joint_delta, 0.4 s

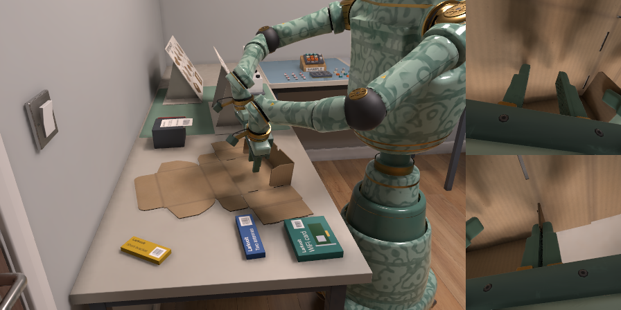R joints 80 24 -95 83 111 -96 87, 477 -115 860, -12 0 -99, 2 -100 0, 2. L joints 69 17 -86 76 97 -72 77, 495 -1 832, 0 -37 -93, 1 -93 37, 36. Torso joints 349. Base. Camera 781 1019 1370, -19 -88 -43, -97 23 -4

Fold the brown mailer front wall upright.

R487500493505469518508498 L512503507506519486506500 B500500500
